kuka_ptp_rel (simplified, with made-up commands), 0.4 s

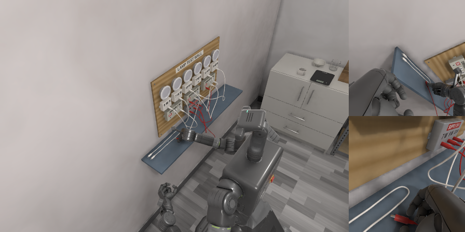R joints 34 10 -35 95 -14 -100 101, 557 -157 898, 39 17 -91, 39 -92 0, 9, tips 18 30 107, 18 64 108, 7 44 74, -10 40 66, -22 39 60. L joints -32 47 17 130 106 -38 44, 316 199 1009, 7 -100 -6, -94 -8 33, 9, tips 17 -30 106, 17 -64 108, 6 -43 74, -10 -40 66, -21 -38 59. Torso joints 336. Base. Camera -169 691 2149, 49 -55 -68, -78 -63 -5

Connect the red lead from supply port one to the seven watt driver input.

R: PTP_REL {A1 -0.12, A2 0.41, A3 0.46, A4 -0.14, A5 0.25, A6 0.55, A7 -0.32}
R: GRIP(9.2)
L: PTP_REL {A1 -0.02, A2 -0.07, A3 0.09, A4 -0.06, A5 0.12, A6 -0.10, A7 -0.12}
L: GRIP(8.6)
